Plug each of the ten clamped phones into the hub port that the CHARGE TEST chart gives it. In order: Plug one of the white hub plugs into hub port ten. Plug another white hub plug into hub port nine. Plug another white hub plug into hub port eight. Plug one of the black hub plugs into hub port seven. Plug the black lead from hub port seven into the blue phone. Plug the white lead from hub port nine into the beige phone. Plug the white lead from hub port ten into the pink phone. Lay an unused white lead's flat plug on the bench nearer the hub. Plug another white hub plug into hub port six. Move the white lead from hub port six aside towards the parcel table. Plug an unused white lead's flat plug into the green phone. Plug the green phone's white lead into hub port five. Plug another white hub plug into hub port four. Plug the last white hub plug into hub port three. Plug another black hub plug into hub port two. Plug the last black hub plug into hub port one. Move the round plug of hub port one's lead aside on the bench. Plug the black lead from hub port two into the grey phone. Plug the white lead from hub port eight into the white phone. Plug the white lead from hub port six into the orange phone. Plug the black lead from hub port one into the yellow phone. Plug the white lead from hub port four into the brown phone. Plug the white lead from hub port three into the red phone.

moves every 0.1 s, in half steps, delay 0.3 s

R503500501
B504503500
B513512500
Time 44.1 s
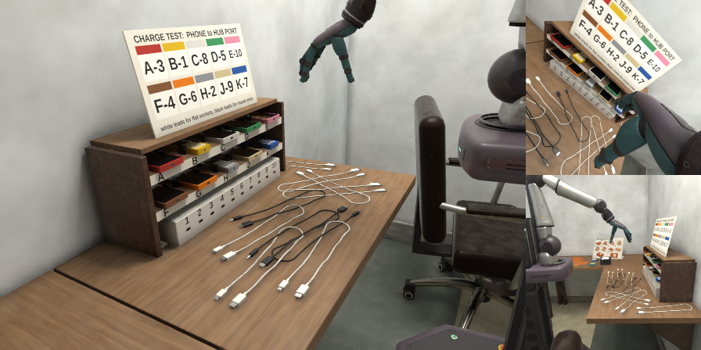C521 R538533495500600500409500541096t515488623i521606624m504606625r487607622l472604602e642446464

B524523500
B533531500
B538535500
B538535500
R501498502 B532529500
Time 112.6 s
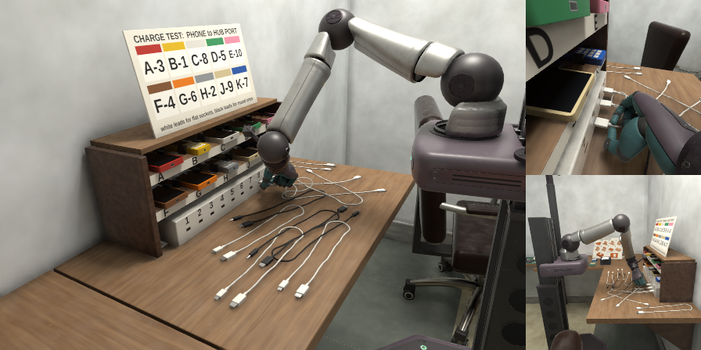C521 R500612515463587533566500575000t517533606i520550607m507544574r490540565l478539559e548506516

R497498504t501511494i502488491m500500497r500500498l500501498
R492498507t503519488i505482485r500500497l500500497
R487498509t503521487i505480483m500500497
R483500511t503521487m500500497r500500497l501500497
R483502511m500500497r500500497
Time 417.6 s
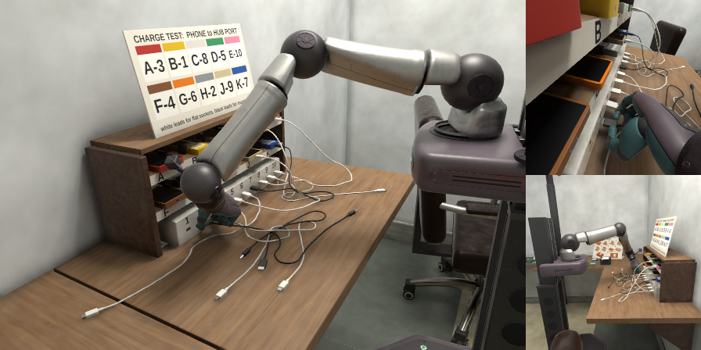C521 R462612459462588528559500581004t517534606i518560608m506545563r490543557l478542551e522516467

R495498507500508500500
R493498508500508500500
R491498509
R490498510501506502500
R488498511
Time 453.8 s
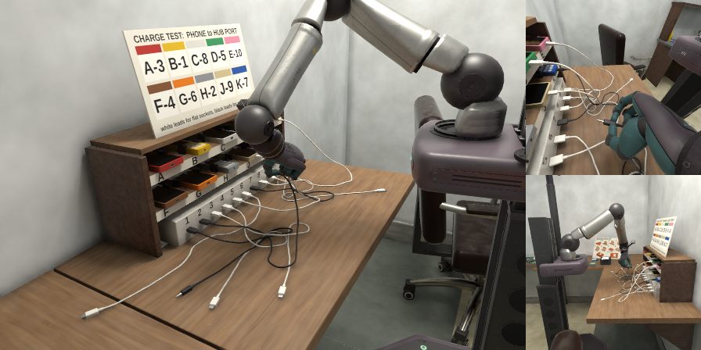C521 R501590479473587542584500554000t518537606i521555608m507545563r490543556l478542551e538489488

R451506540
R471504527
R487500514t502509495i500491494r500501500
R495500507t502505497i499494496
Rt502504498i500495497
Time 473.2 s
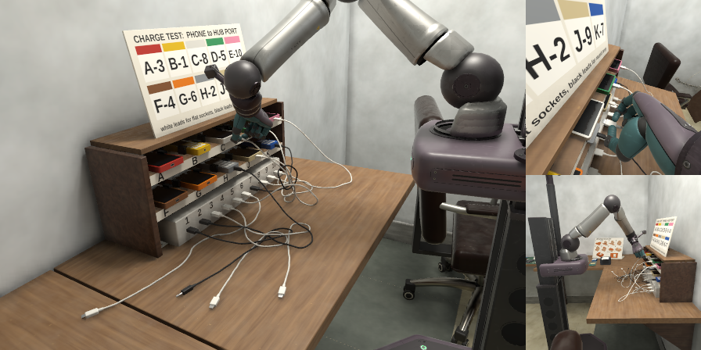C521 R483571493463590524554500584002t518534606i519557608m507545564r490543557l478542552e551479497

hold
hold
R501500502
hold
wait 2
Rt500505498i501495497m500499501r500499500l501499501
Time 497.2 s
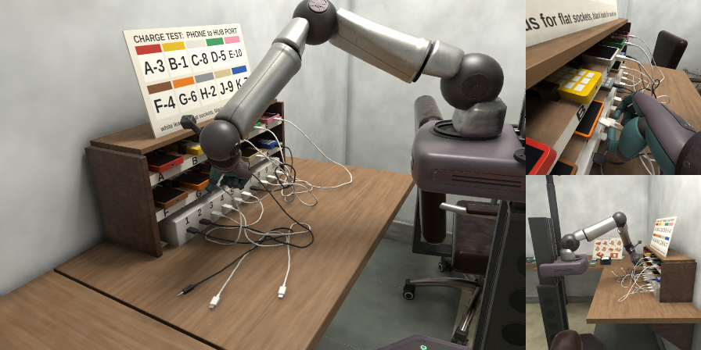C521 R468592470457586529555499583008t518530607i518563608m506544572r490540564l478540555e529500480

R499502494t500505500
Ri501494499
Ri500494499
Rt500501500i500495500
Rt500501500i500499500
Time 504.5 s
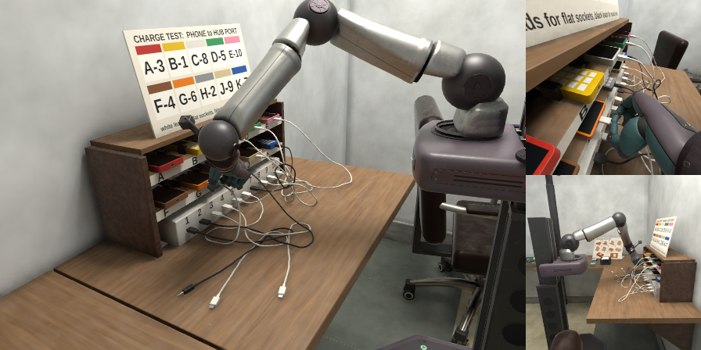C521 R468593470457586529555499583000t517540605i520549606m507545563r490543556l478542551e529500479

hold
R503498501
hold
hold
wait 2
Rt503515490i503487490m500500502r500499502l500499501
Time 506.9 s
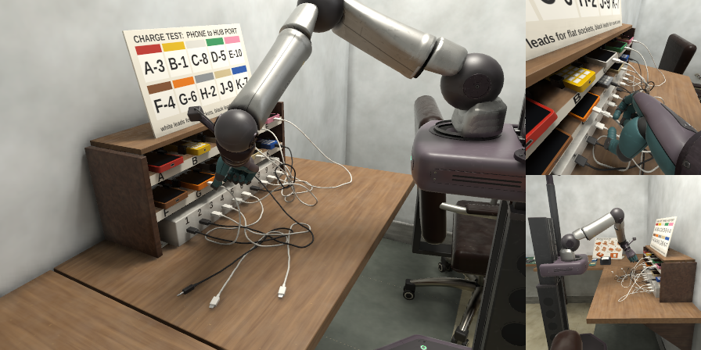C521 R472585454452586518536500593007t517531607i518562608m506543575r490541566l478539560e532491475

R485508394499424498500e498500488
R482514396499424498500e494506494
R480532404500424500500e487520498
R477556417500426500500
R478584435500432500500
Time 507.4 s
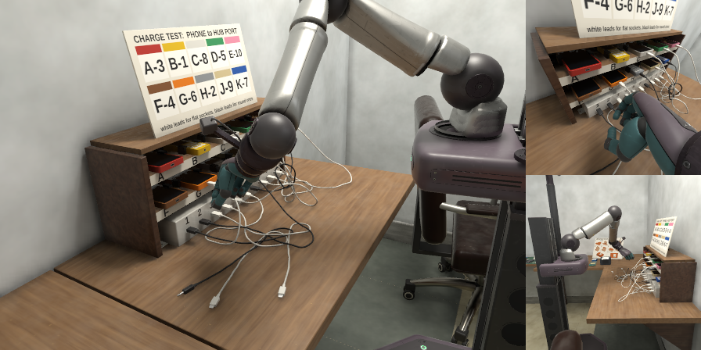C521 R470586429450586490481500598007t517531607i518562608m506543575r490541566l478539560e532490470

R480600454500440500500
R485600472498456501500
R490586482498474501500
R496556493498488501500
R499528498
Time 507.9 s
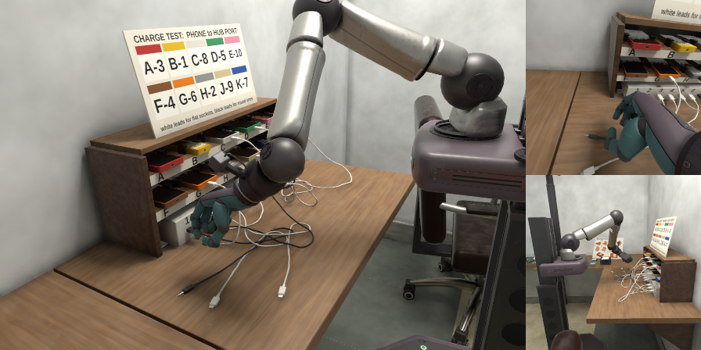C521 R465602412462587468435500576007t517531607i518562608m506543575r490541566l478539560e527500470

hold
hold
hold
hold
hold
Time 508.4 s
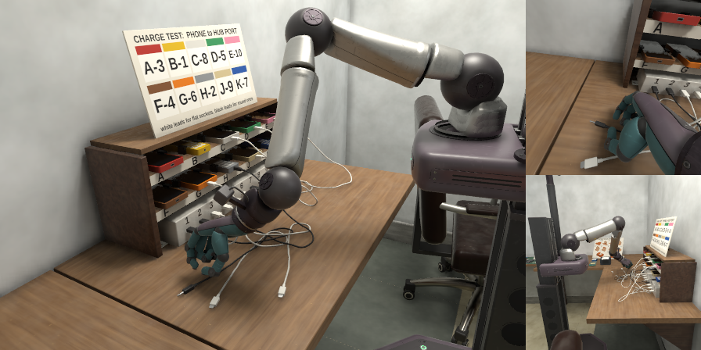C521 R464611410465586464429500570007t517531607i518562608m506543575r490541566l478539560e525506469

R501496502
hold
R499496503
R501498502
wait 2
R492516490
R481532478502498499500
R479540475
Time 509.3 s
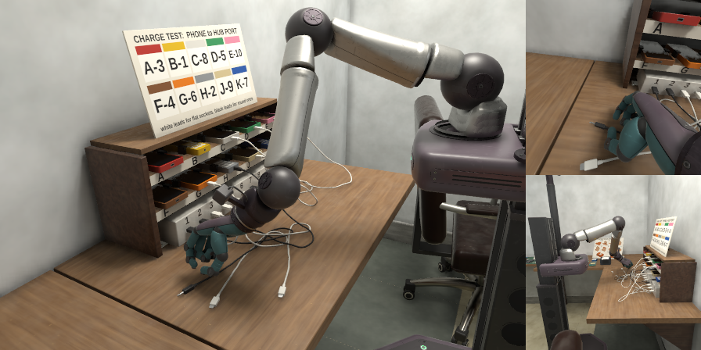C521 R464611410465586464429500570007t517531607i518562608m506543575r490541566l478539560e525506469

R485536481e487542484
R493524492e492530493
R499514498
hold
hold
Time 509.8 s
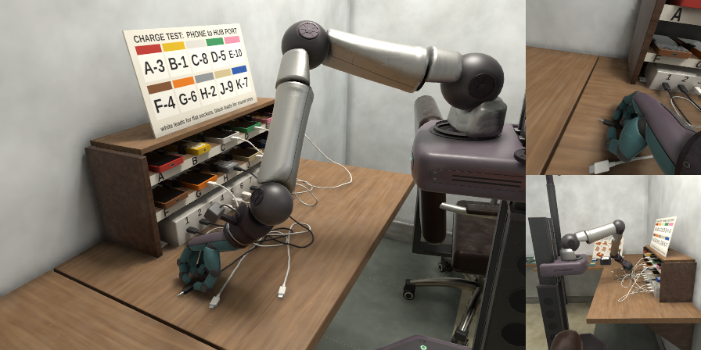C521 R460618406466587465428500569007t517531607i518562608m506543575r490541566l478539560e522513465

hold
Rt500505500i500495500
hold
Ri501495500
Ri501495500
Ri501495500
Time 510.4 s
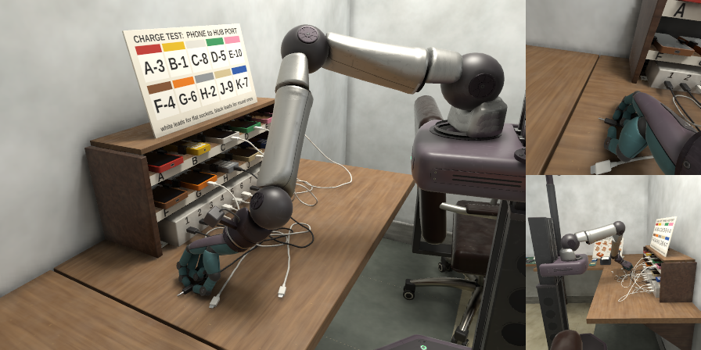C521 R460619406465587464428500569002t518535606i518560608m506543574r490541566l478539560e522514465

Rt500500499i500497498m500500499r500500499l501500499
Rt501504496i501494495m501500497r500500497l501500497
Rt501508495i502491494
Ri502492495m500500497r500500497
Rt500507498i500494498m500500497r500500497l501500498
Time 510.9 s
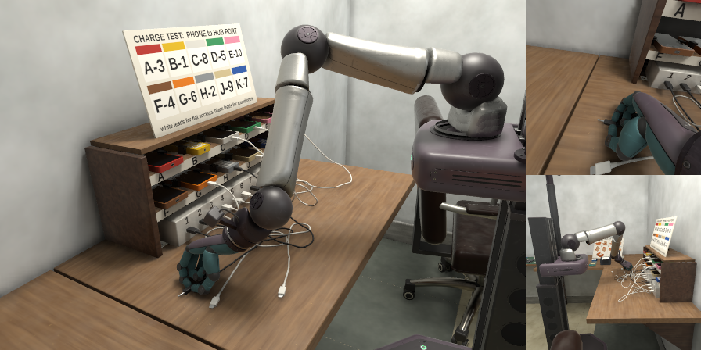C521 R460619406465587465428500569000t518536605i519556607m506543573r490541564l479539558e522514465

Rt500504499i499496499m500500497l501500498
Rm500500497r500500497l500500498
Rt501505498i501495498m500500497r500500497l500500498
Rt501506497i501494497m500500497l500500498
R506482506500504500500t501508496i501492496m500500497r500501497l500501498
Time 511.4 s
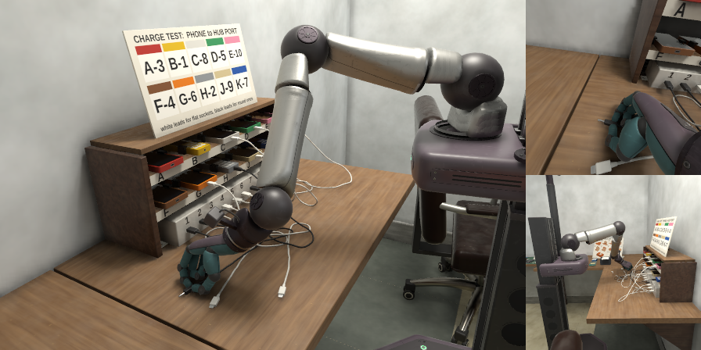C521 R460619406465587465428500569000t518536606i519556608m507543569r491540561l479539555e522514465

R513448516500512500500t501509496i501491495m500500497l500501498
R519414526498526501500t501508496i502492495r499501498
R527394533498542501500t501504498i501496497m500501498r499501499l500501499
R531390540500558500500t501506497i501494497l500501499
R534392545500570500500t501507497i501493496m500501499r500502499
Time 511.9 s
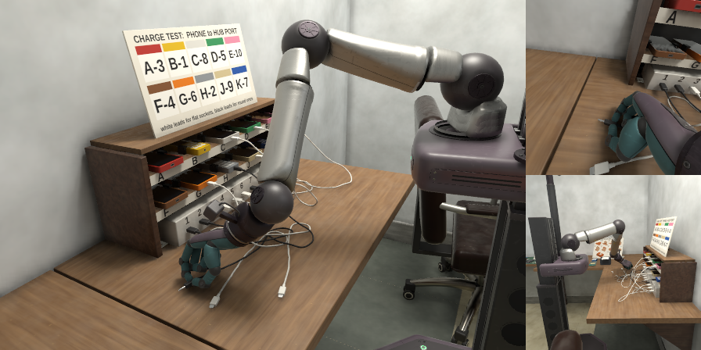C521 R461612408463587467433500574000t518536606i519556608m506543564r490541557l479540552e524508466

R534400550500574500500l500501499
R535408556499578498500t501509496i502491495
R534416563501580497500t501510495i502490494e513474495
R535424568501580497500e510482501
R537432576502580499500t501511495i502489494
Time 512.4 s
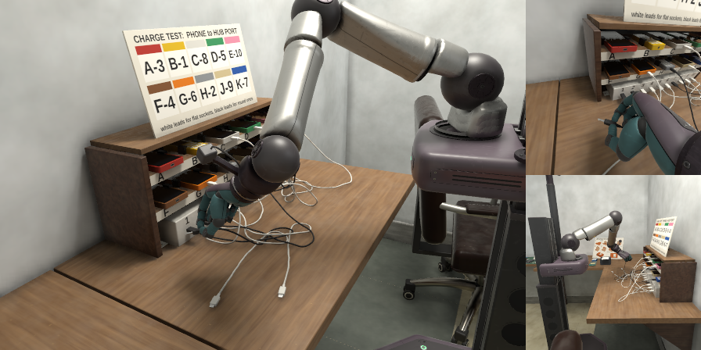C521 R467589419451586488477500597000t518536606i519556608m506545563r490543556l478542551e529495465

R536440583500580500500
R536450592500580500500
R534456600500578500500e516476516
R524468607502574499500e516478516
R507478613502568499500e514480508
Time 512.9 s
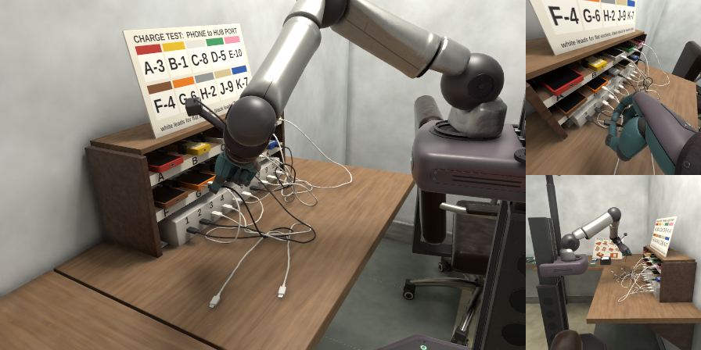C521 R475575437453587517536501593000t518536606i520556608m506545563r490543556l478542551e531490467

R484490609500552500500e505496513
R464494593500532500500t501509495i500491494
R462498568t501505497i500494496
R470498541t501504498i500495497
R484498520
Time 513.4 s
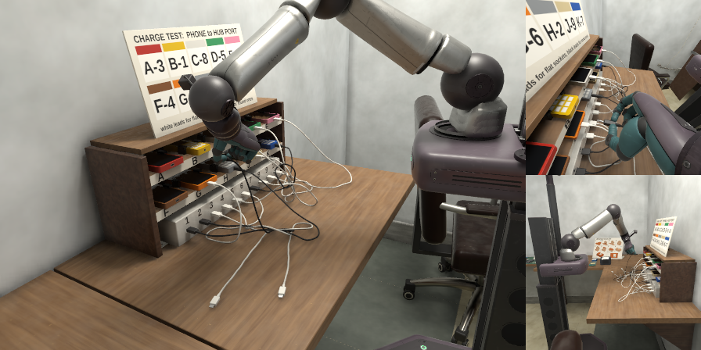C521 R475571461466587536573500568000t518536606i519556608m506545563r490543556l478542551e534487471

R490498508
hold
hold
hold
hold
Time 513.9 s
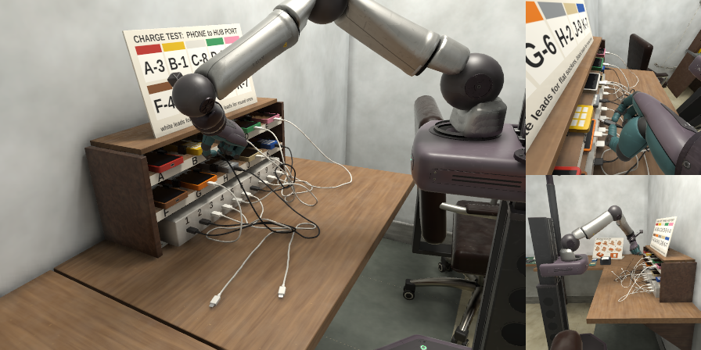C521 R470571466467587537574500567000t518536606i519556608m506545563r490543556l478542551e533489472

hold
hold
hold
R505498502
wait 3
R503498505500490500500
R503498510500482500500
R503498514500476500500
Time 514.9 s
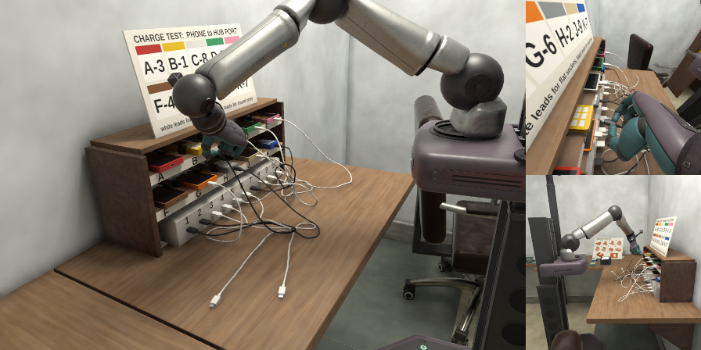C521 R470571466467587537574500567000t518536606i519556608m506545563r490543556l478542551e533489472

R503498514500476500500
R501498511500482500500
R499498507
R498498505
hold
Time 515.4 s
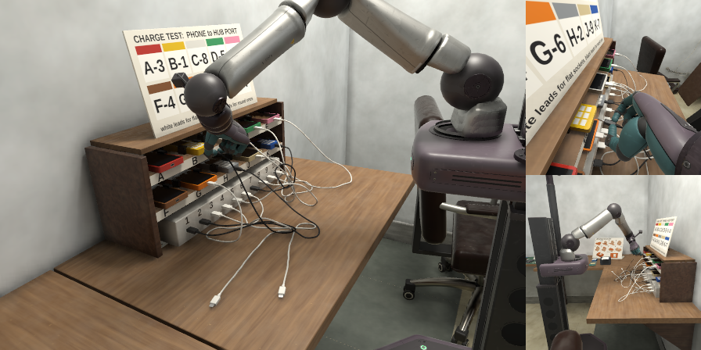C521 R470571468461587531563500578000t518536606i519556608m506545563r490543556l478542551e536486475

hold
R501498502
hold
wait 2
R504498503500494500500
R505498504500488500500
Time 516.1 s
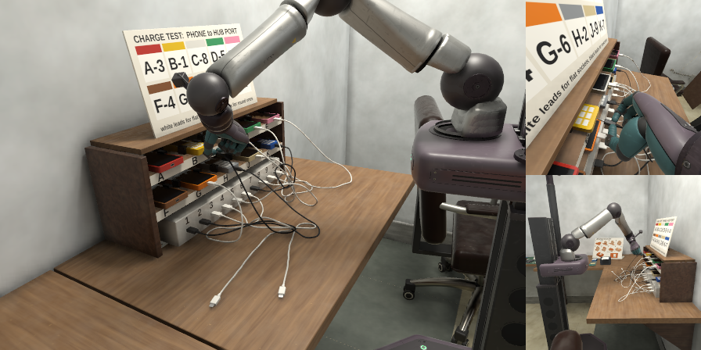C521 R469571469461587531562500578000t518536606i519556608m506545563r490543556l478542551e536486475

R503498505500488500500
hold
R497498504
R497498504
R496498505
R497498504
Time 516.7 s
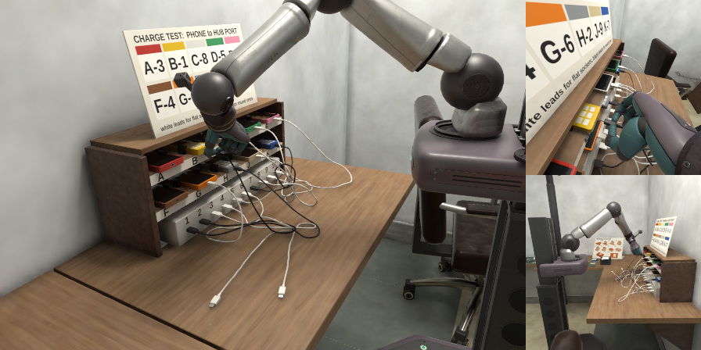C521 R469571469459587529557500582000t518536606i519556608m506545563r490543556l478542551e537484476

hold
R500498504
Rt501506497i502494496
Rt501507497i502493495
Rt501508497i502492495
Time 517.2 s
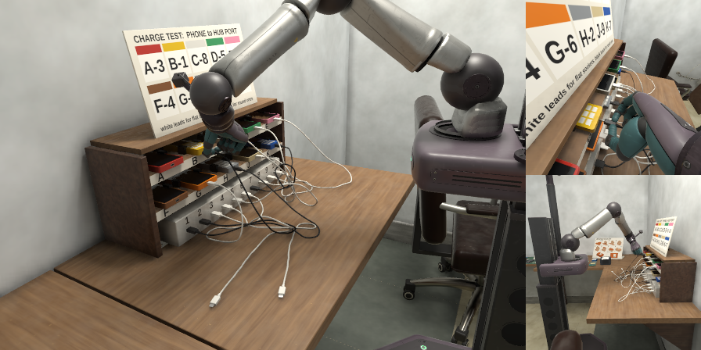C521 R468571470460587529557500582000t518536606i519556608m506545563r490543556l478542551e537485476

Rt501509496i501491494
Rt502514493i502486491m500500501r500500501l500500501
Rt503521487i503480485
R501498502i504480485
R499498503498504501500t504520488i505481486m500500499r500500499l501500500
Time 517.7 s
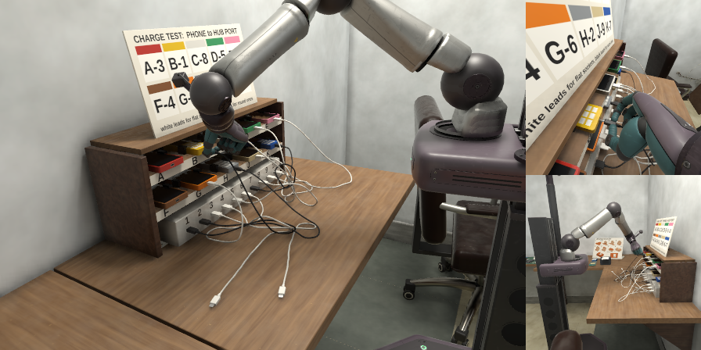C521 R468571470459587529558500582000t518536606i519556608m506545563r490543556l478542551e537485476

R496498505498506501500t504521486i505479484
R494498506500508500500
R492498507500506500500
R492498507500508500500
R495498507
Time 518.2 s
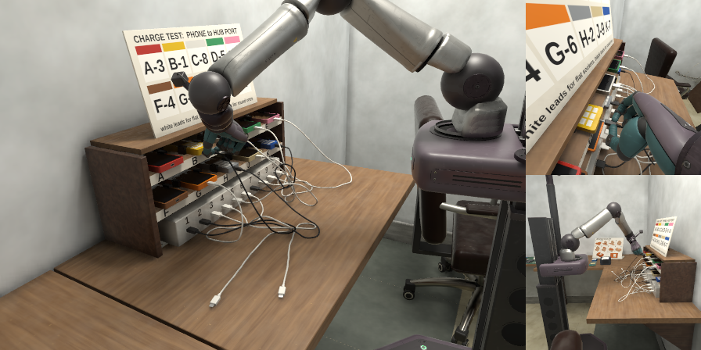C521 R467571470460587530560500580000t517536606i519556608m506545562r490543556l478542551e536486476

R491498509500508500500
R490498510
R488498511
R488498511
R488498511
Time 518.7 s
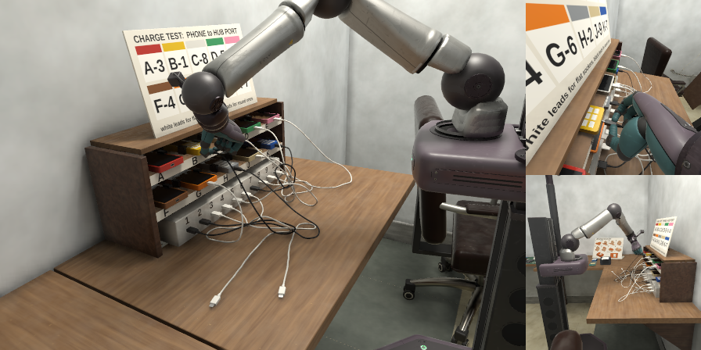C521 R467571471462587532564500577000t516537606i518556609m506545562r490543556l478542551e535487475

R488498511
R488500511
R489500508
hold
hold
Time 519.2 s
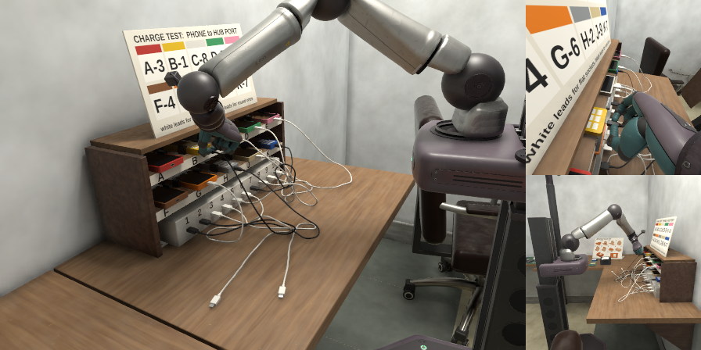C521 R465571472462587532564500577000t515537606i518556609m506545562r490543556l478542551e534488475

hold
R497498506t506517491i504482487
R498498505t502507497i501492496
R499498503t500499500i500501500
R503498501t500497500i500503500
R519496492t500495502i499505500
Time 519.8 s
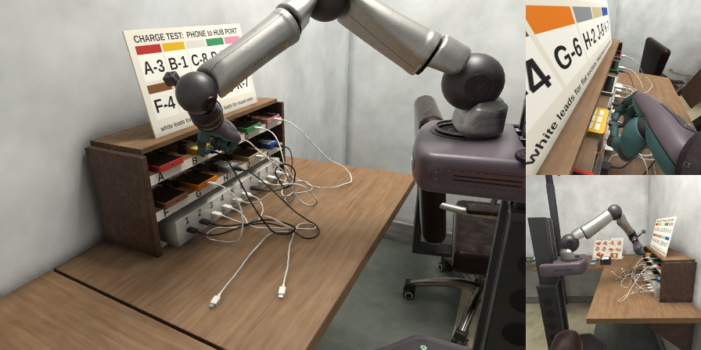C521 R465571472462587532564500577000t515537606i518556609m506545562r490543556l478542551e534488475

R534494484
R536494483t501498500i500504500m500500502r500499501l500499501
R524498489i500501499m500499506r500499502l500500503
R511500496t502500499m500498507r500498506l500499504
Rm500499507r500499504l501497504
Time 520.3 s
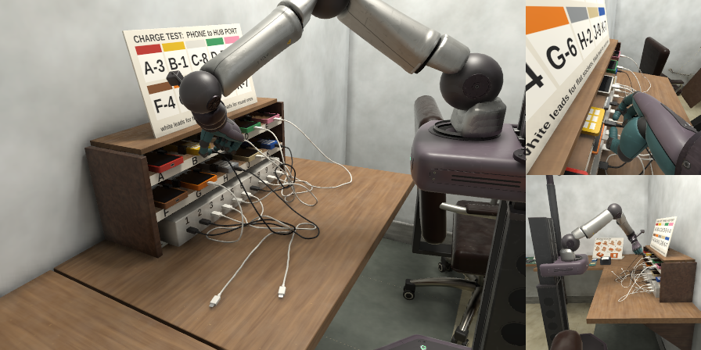C521 R468570470462587532564500577006t515532607i518562609m506545563r490543556l478542551e536486475

Rm500500506r500497504l501498505
Rt501504501i501495500m500501505r500499506l501499505
hold
Rt501504500i501495500
Ri500495500
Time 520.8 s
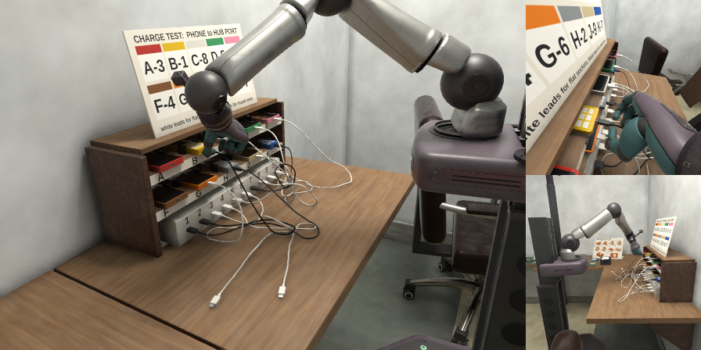C521 R469570469462587532564500577004t517533606i518561608m507543573r490539563l479539558e536485475

Ri500495500
Rt500501500i500495500
Rt500501499i501497498r500500499l500500499
Rt501509495i502491494m500500497r500500497l500500498
Rt502517489i504484488l500500497
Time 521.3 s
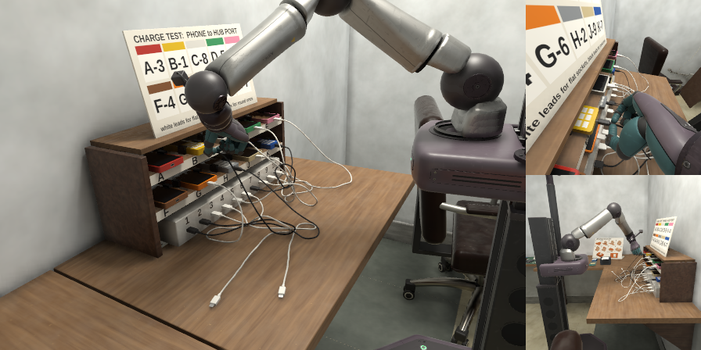C521 R469570469462587532564500577000t518537606i519553609m507544574r490540566l479539560e536485475

Rt503521486i504480485m500500497r500500497
R500498504t503521486m500500497r500500497l501500497
R495498507t503521486m500500497r500500497
R491498512t503522485i504482485m500500497r500500497l501501498
R486498517m500500497r500500497l500500498
